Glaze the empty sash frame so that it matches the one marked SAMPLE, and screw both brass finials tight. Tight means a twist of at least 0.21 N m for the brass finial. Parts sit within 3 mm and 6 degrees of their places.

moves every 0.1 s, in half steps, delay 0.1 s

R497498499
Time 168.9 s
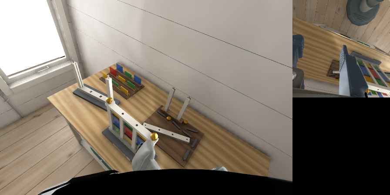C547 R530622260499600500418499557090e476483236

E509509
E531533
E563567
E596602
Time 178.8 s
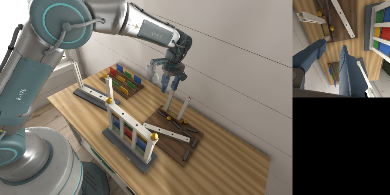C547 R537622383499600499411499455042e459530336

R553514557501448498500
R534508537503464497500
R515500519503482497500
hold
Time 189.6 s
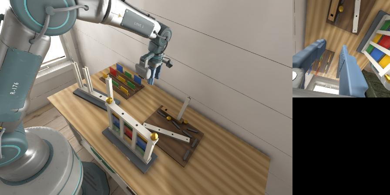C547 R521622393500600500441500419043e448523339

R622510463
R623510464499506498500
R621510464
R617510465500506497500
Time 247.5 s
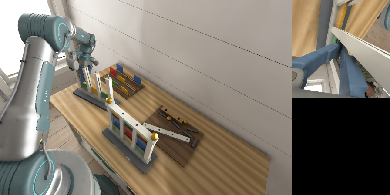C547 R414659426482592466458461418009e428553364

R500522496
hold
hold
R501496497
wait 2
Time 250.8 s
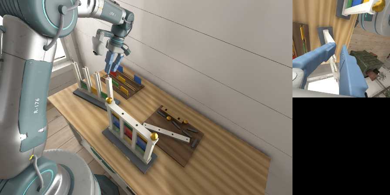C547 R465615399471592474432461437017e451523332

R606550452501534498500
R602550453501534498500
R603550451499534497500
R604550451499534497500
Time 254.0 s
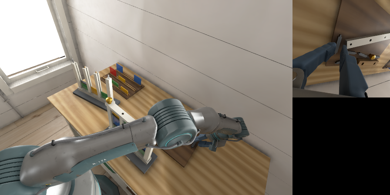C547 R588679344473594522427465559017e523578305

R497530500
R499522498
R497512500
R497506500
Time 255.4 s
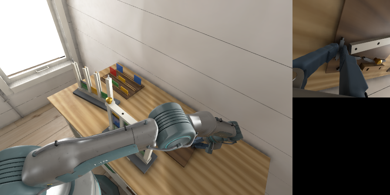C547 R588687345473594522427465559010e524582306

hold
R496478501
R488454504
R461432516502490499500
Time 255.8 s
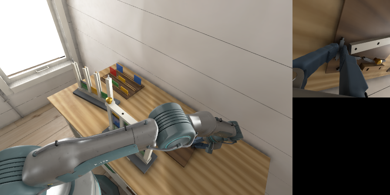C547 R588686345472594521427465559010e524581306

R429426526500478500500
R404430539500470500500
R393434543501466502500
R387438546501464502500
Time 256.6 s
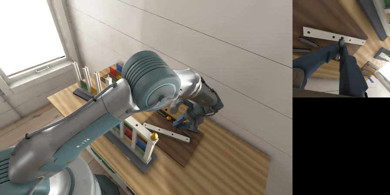C547 R554661359467594511411465528010e504548315

R386440545500466502500
R387440546500464502500
R387438547498464502500
R389438547498464502500
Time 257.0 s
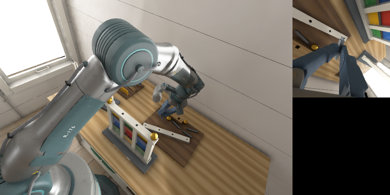C547 R532650368465594503407465506010e490536320

R388438546500466502500
R387440545500466504500
R388438545500466502500
R390438545500464502500
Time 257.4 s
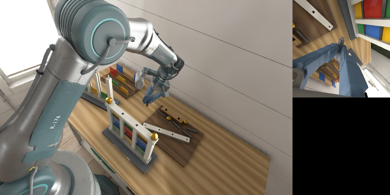C547 R509638377465593494408464483010e475527323

R390438545500464502500
R389440545499466504500
R388440545499466502500
R389442546501462503500
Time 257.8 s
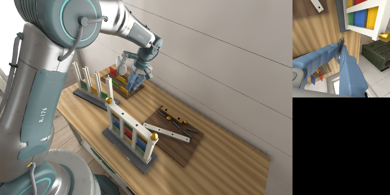C547 R487626387467593484415464461010e462522326

R389444547501460503500
R389454549498456503500
R389464553499452502500
R388484559500458503500
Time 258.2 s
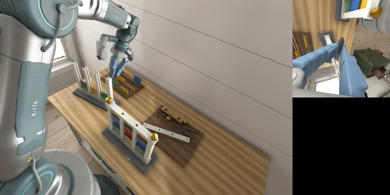C547 R465615396472593475429463440010e450521329

R389498563500468503500
R396518563500474503500
R406530561501474502500
R428532547501478502500
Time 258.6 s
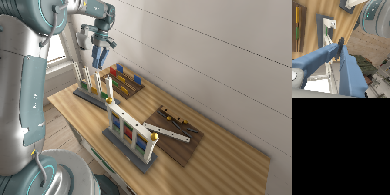C547 R443615409479592468448462424010e441526340

R452524532501484502500
R478512514
hold
R501498497
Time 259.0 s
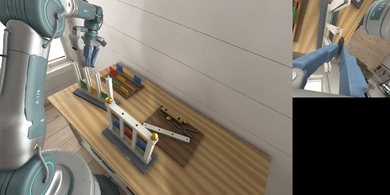C547 R432620417483592466458462418010e435533348

hold
hold
hold
R501512497
R501526497498500501500
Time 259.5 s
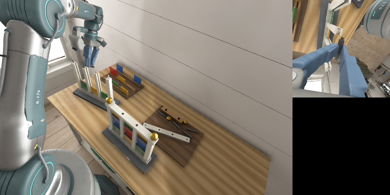C547 R432620417482592466457462418010e435533348

R501532497
R502528499
R501522497
R500516496
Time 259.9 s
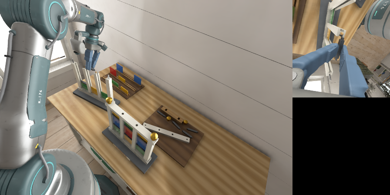C547 R432627417482592465457461418010e436535350

R501508497
hold
R501498497
hold
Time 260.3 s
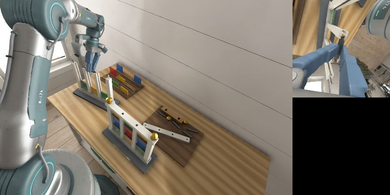C547 R432629417482592465457461418010e436536351

hold
R501512497
R501532497
R501558497
R499572498
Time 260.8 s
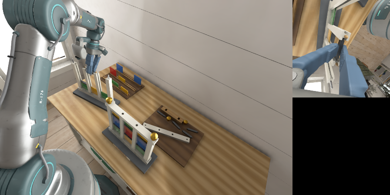C547 R432634417482592465457461418010e436537352

R499584498
R501586497
R501586497
R501580497
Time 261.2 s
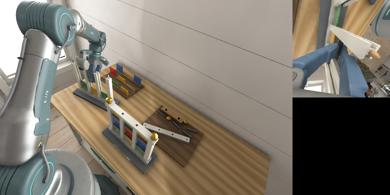C547 R432651417482592465458461419010e436543357

R501562497
R501542497
R501518497
hold
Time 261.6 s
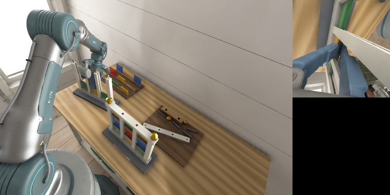C547 R432664417482592465458461418010e437549361

hold
R501496497501498502506
hold
R501498497500500500500
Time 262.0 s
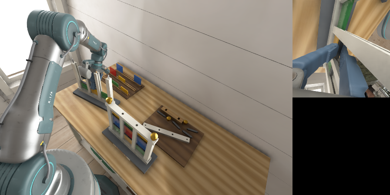C547 R432664417481592465458461418014e437549362

R499498498
hold
hold
hold
R501476497
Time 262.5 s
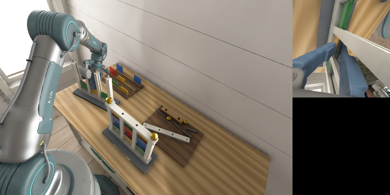C547 R432664417482592465458461418016e437549362

R501450497
R501414497
R500392496
R501376497
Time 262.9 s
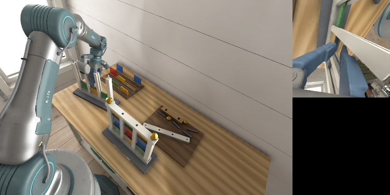C547 R432652417482592465458461418016e437545359

R502374499
R514378515
R529388530
R555418537498506501500
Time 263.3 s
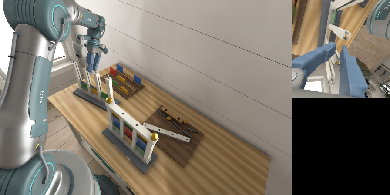C547 R433628419482592466458461418016e436537352

R575450529500516500500
R591492501500536500500
R598520473500556500500
R602536458500564500500
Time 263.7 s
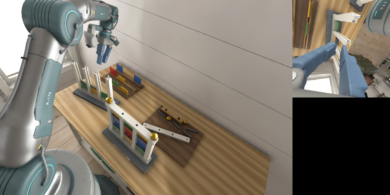C547 R448620423476592469445461427016e444539353

R606538454502564499500
R606542456501562499500
R608542455501562498500
R608542456501560498500
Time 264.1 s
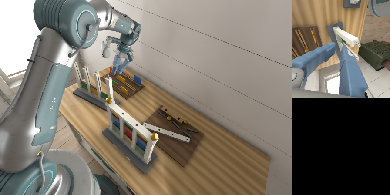C547 R470629415465592483418461458016e456534345

R609540456501560498500
R609540455501560498500
R609540455500562498500
R608540456500562498500
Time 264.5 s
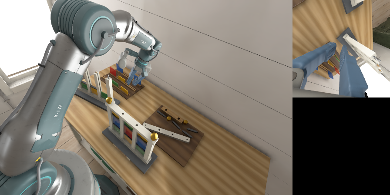C547 R492638406462592499408462497016e468533338

R607542456500562498500
R609542455500560498500
R609540457500560498500
R609540456501560496500
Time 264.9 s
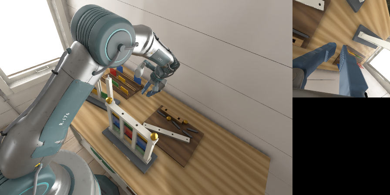C547 R514647397465592515415462536016e479535331

R610542457500562496500
R610540457501562497500
R610542455499562498500
R610540455499562499500
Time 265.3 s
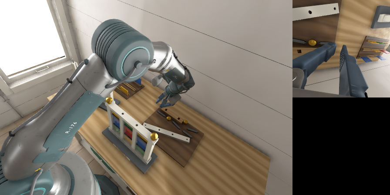C547 R537656389475593527438463569016e490539325

R610540455500560497500
R611540457499560497500
R611540457499562497500
R610540456499562497500
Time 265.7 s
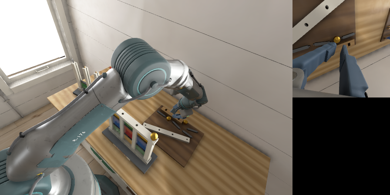C547 R560665379488593534473464589016e500546319

R610540455499562496500
R607538456499560496500
R599536458498556498500
R578528468500544498500
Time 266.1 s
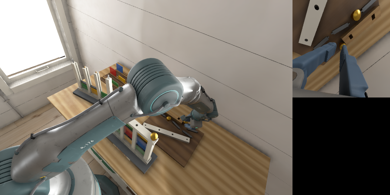C547 R582673370504594535513465593016e509554315

R553518478500530498500
R527506491499516496500
hold
hold
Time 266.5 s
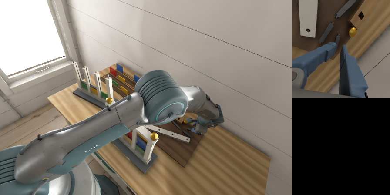C547 R592677366511594533530465589016e514561313

hold
hold
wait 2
R494496502
hold
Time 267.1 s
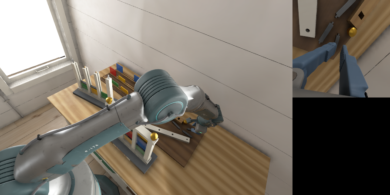C547 R592677366511594533530465589016e513561314

hold
hold
R500514500
R499530498
R499540498
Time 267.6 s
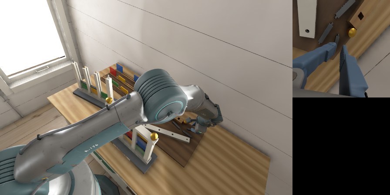C547 R592678367511594533529465589016e514561314

R497536499
R497528497500498500500
R497518499
hold
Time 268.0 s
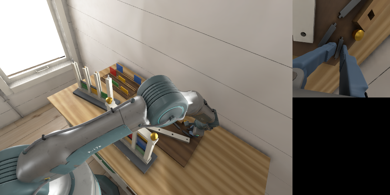C547 R592686366511594533529465589016e516566315

hold
hold
R498502501502500499492
hold
hold
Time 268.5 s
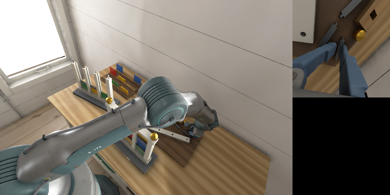C547 R592687366510594533529465589016e516567315

hold
R496500499
hold
R496500499500500500497
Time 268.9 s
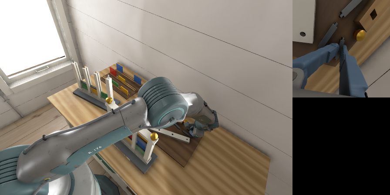C547 R592687366511594534529465589010e516567315

hold
hold
R496478499
R490454501500498500500
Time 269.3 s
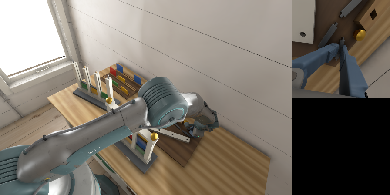C547 R592687366511594534529465589010e516567314

R466434511499484498500
R435432519500466500500
R406434529500450500500
R390436533500442500500
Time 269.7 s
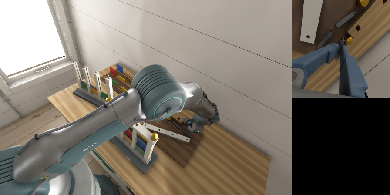C547 R584675369506593535515464592010e512558314

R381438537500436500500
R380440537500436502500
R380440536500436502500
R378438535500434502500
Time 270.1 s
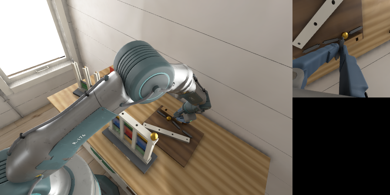C547 R561663376491593535475464590010e502545316

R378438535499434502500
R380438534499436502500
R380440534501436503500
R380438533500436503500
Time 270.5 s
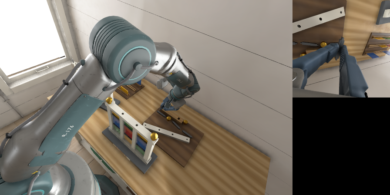C547 R537651383477594527438465570005e490536319

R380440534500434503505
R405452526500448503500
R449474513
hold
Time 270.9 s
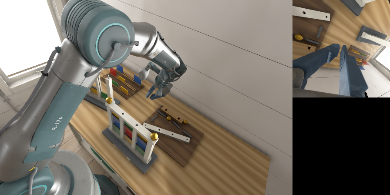C547 R517641389468593517416464541007e479530323

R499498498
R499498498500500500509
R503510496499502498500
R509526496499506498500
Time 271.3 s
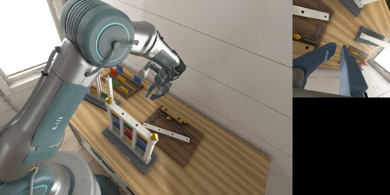C547 R517641389468593516416464541016e479529323

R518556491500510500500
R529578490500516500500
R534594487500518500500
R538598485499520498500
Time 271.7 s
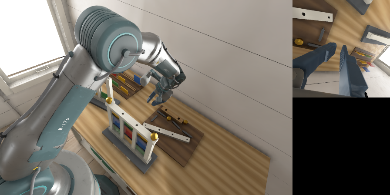C547 R521654388469593518420464548016e483534325

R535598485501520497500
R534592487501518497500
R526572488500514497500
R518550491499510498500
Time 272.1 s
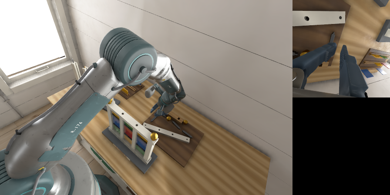C547 R529674385472593522427464558016e493544328

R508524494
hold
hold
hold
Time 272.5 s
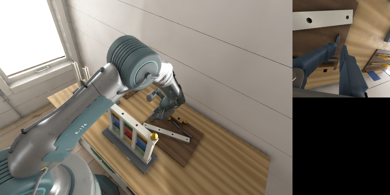C547 R530679384473594522428465560016e496549329

R498498501
R498502501
R497514500
R496526498502502499500
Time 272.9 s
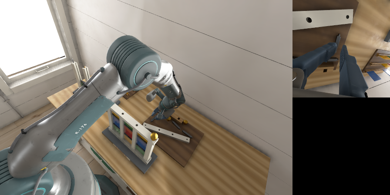C547 R531679384473594522428465560016e496549329

R497532497
R497530497
R499522498
R499512498
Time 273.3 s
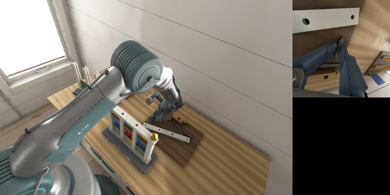C547 R530686384473594523429465561016e498552330

hold
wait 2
R497500500500500500493
hold
hold
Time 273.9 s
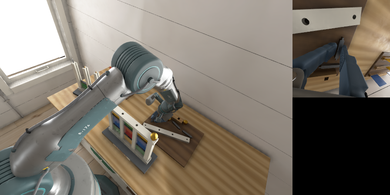C547 R531687384474594523429465561015e498553331

hold
hold
hold
R497500500500500500497
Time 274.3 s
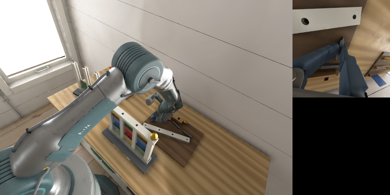C547 R531687384474594523429465561010e499553331

hold
hold
R497478500500498500500
R494454500500494500500
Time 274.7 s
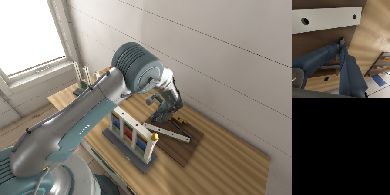C547 R531687384473594523429465561010e499553331

R480426504500480500500
R458414509500464500500
R433408518500454500500
R414408522500448500500
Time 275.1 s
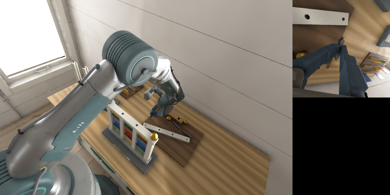C547 R525672385470594518419465548010e494546329

R407406525500446500500
R406406525499446503500
R407408523499446503500
R409408524498446502500
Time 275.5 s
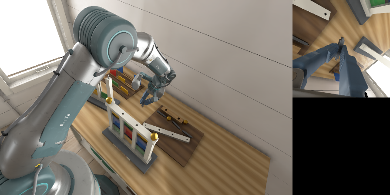C547 R508654390465594506408465515010e481536330

R408408523498446502500
R409408524500446502500
R408408524500446504500
R409408523499446504500
